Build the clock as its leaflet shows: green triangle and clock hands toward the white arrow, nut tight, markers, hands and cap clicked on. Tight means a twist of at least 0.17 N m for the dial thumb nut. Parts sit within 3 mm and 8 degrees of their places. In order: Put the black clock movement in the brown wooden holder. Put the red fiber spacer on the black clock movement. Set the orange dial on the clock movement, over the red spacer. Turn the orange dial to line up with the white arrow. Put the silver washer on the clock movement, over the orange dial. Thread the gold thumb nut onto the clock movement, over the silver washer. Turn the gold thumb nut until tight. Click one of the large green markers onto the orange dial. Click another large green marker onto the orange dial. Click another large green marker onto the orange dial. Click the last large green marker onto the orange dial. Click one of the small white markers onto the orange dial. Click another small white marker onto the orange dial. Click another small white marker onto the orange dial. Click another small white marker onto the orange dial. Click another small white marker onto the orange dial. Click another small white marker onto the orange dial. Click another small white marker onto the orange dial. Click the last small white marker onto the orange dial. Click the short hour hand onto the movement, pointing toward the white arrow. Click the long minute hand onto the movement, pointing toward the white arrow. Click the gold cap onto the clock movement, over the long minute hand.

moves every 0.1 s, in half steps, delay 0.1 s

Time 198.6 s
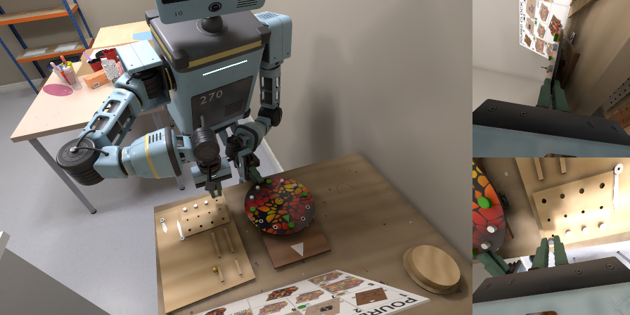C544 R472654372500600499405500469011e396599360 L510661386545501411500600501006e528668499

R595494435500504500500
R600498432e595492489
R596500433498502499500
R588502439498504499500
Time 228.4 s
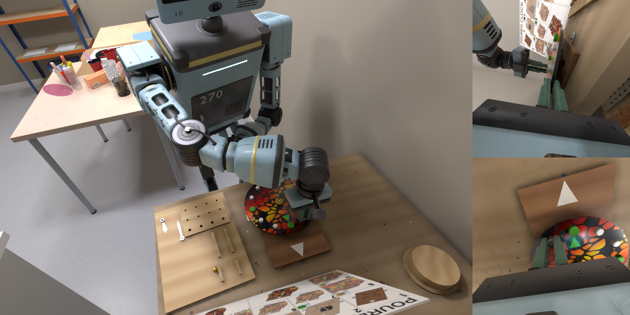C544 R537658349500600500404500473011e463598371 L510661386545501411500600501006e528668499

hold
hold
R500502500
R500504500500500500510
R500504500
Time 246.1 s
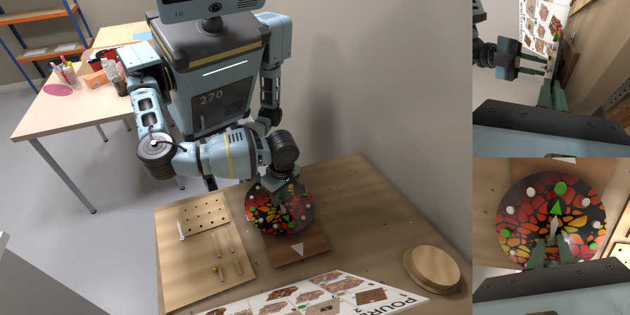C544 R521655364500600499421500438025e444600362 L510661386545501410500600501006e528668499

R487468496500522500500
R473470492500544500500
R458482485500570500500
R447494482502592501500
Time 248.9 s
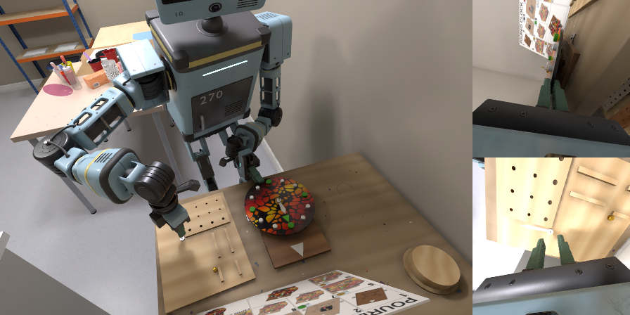C544 R445654339500600499572499431025e375600369 L510661386544501410500600501006e528668499

R498534499
R500522500
R500512500
R500506500
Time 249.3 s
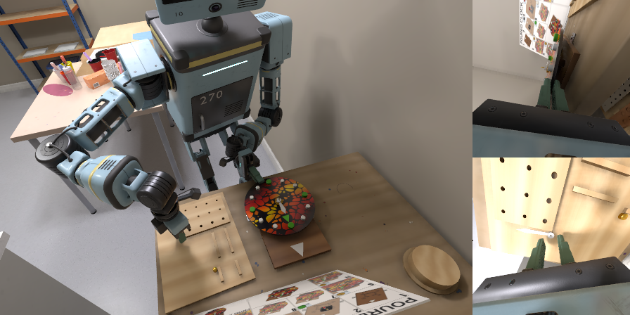C544 R445661339500600499571499430025e374602370 L510661386544501410500600501006e528668499

hold
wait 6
R500510500
R500518500500502500500
R500520500500504500500
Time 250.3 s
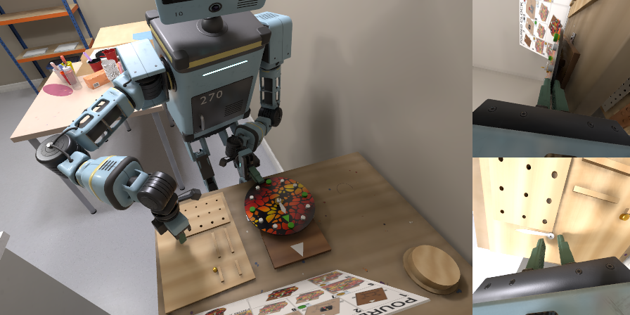C544 R445662339500600499571499430025e374603370 L510661386544501410500600501006e528668499

R501518498
hold
R500504500500500500475
hold
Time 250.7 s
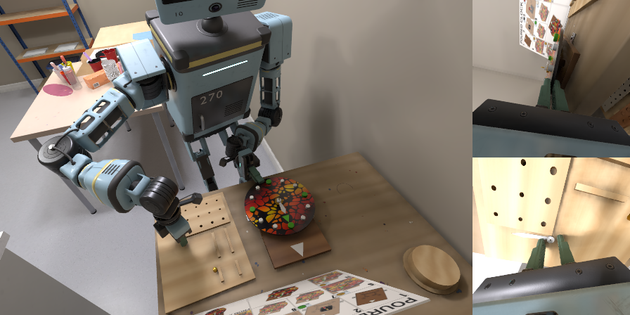C544 R445665339500600499570499429025e375604370 L510661386544501410500600501006e528668499

hold
hold
R500500500
R500488500
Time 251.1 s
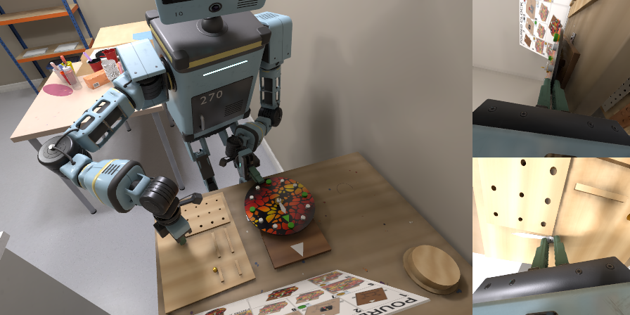C544 R445665339500600499570499429012e375604370 L510661386544501410500600501006e528668499

R500472500
R500450500e497478497
R502436499e500474494
R512430502502494501500e509480490
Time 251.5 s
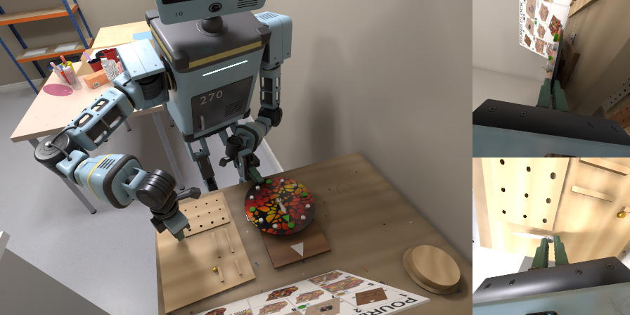C544 R445657339500600499570499429012e374602370 L510661386545501410500600501006e528668499

R525436508502480501500e519486487
R546456514500450500500e536492479
R564480522500422500500
R578494526500408500500
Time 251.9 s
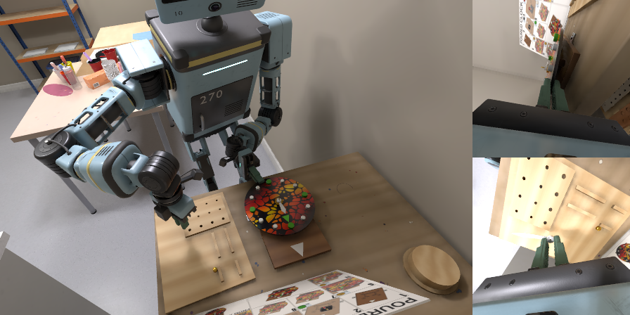C544 R452646341500600500586499449012e378598367 L510661386545501410500600501006e528668499

R584498527500404500500
R584500527500404500500
R584500527498406499500
R584500527498406499500
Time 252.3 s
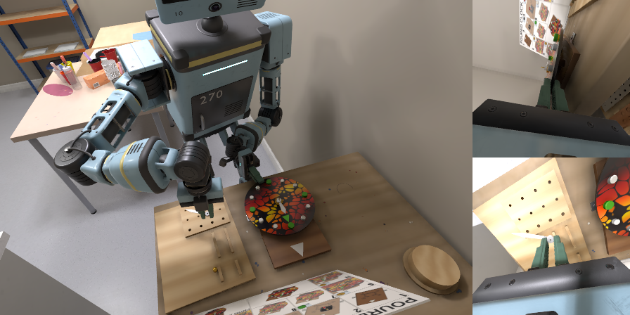C544 R470646347500600500598500518012e393601361 L510661386545501411500600501006e528668499

R584500527500404500500e578496484
R584500527500404500500
R586500528501404498500
R586500528501404498500
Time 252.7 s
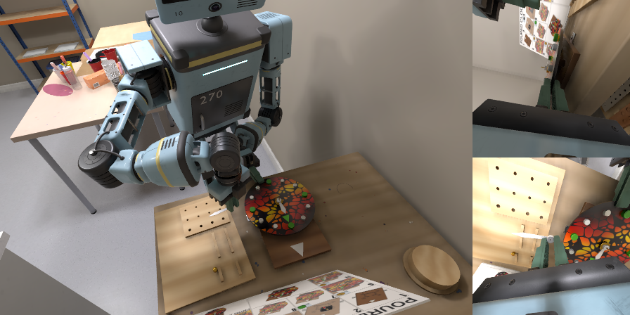C544 R488646353500600500562500579012e410600358 L510661386545501411500600501006e528668499

R584500527498404499500
R584500527498404499500
R584500527500406500500
R582500527500408500500
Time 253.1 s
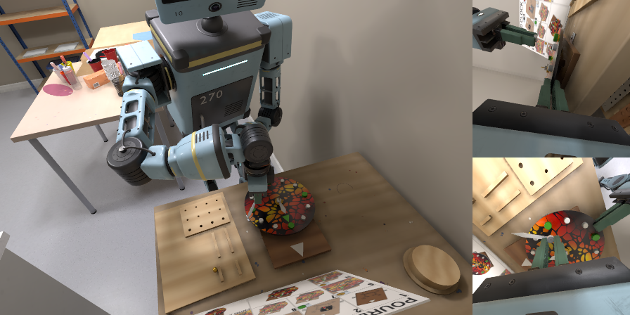C544 R506645359500600500494500600012e428600358 L510661386545501411500600501006e528668499

R576502525500412500500
R557506519500434500500
R534514512501460498500
R515518505499480498500
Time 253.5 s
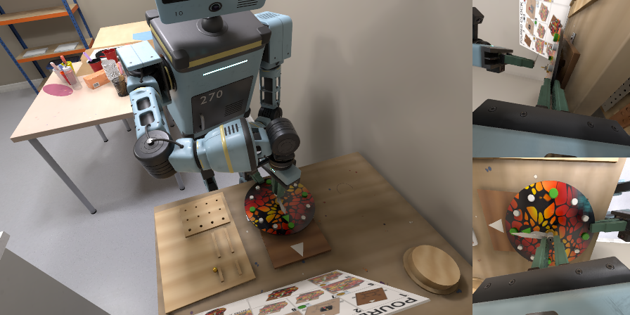C544 R521647364500600500442500582012e444598361 L510661386545501410500600501006e528668499

R504516501
R500512500
R500508500
hold
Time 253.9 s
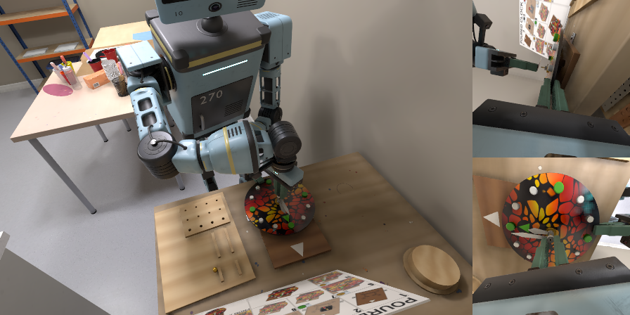C544 R522650365501600499438501578012e445599362 L510661386545501410500600501006e528668499

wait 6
R501502498
R501506498
R500508500
R502508501
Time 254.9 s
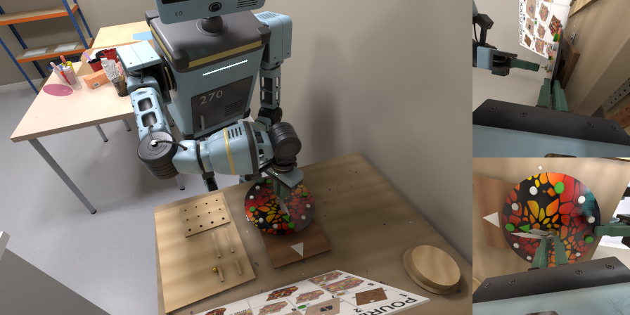C544 R522650364501600499438501578012e445600362 L510661386545501410500600501006e528668499

R500506500
R500506500
hold
hold
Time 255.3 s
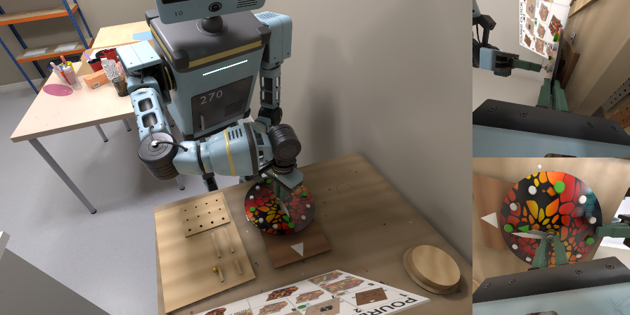C544 R522652364501600499438501578012e445600362 L510661386545501410500600501006e528668499

hold
R500506500
R500514500
R500522500
R500522500
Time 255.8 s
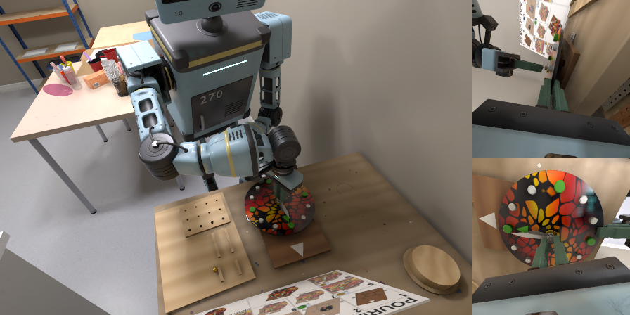C544 R522653364501600499438501578012e445601363 L510661386545501410500600501006e528668499

R500520500
R500516500
R500506500
R500494500502500501500
